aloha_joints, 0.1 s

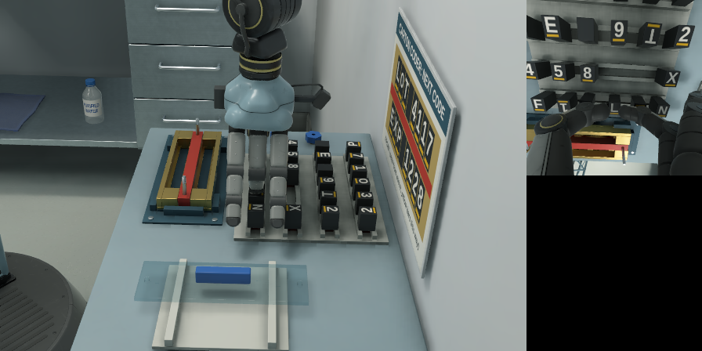R joints -26 54 -11 92 15 36 57, 746 218 43, -1 -1 -100, 63 -77 0, 13, tips 0 -19 158, 30 121 160, 0 17 160, -30 124 158. Torso joints 628. Base. Camera 1296 -446 572, -54 66 -52, 77 64 2
[-0.450, 0.937, -0.200, 1.609, 0.261, 0.632, 1.002, 0.08, 0.000, -0.019, 0.158, 0.030, 0.121, 0.160, 0.000, 0.017, 0.160, -0.030, 0.124, 0.158, 0.628, 0.000, 0.000, 0.000]

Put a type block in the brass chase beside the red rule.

[-0.450, 0.938, -0.201, 1.609, 0.261, 0.632, 1.003, 0.00, 0.000, -0.018, 0.158, 0.030, 0.124, 0.157, 0.000, 0.015, 0.160, -0.030, 0.125, 0.157, 0.627, 0.000, 0.000, 0.000]
